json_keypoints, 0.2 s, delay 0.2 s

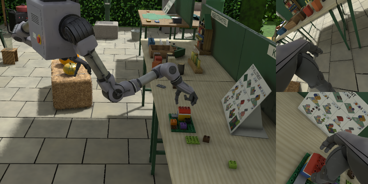R 591 -358 99, 1 1 -100, 85 -52 0, 69, tips 15 5 124, 24 89 125, 5 89 125, -11 40 66, -27 38 59. L 344 484 26, 0 0 -100, -100 0 0, 96, tips 15 12 123, 26 -105 124, 5 -106 125, -16 -106 122, -40 -102 103. Base. Camera -470 -1468 819, 51 76 -40, 84 -54 4
{"right": {"points": [590.0, -359.3, 218.7, 552.9, -334.7, 98.7, 628.7, -381.3, 98.7], "thumb": [15.3, 4.7, 123.9], "index": [24.3, 88.5, 125.0], "middle": [5.0, 88.9, 125.0], "ring": [-11.3, 40.0, 65.8], "little": [-27.1, 37.7, 59.3]}, "left": {"points": [343.9, 483.6, 145.5, 286.0, 483.6, 25.5, 402.0, 483.6, 25.6], "thumb": [15.0, 12.0, 123.1], "index": [25.9, -105.4, 124.4], "middle": [5.0, -106.2, 125.3], "ring": [-16.1, -106.3, 121.7], "little": [-39.7, -102.0, 103.2]}, "base": [0.0, 0.0, 0.000]}

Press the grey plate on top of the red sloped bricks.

{"right": {"points": [590.0, -359.4, 222.5, 552.9, -334.8, 102.5, 628.5, -381.2, 102.5], "thumb": [15.3, 3.7, 124.9], "index": [24.3, 90.5, 126.0], "middle": [5.0, 82.9, 124.0], "ring": [-11.4, 39.9, 65.9], "little": [-27.3, 37.8, 59.1]}, "left": {"points": [343.6, 483.9, 145.3, 285.7, 483.9, 25.2, 401.7, 483.9, 25.3]}, "base": [0.1, 0.2, 0.000]}
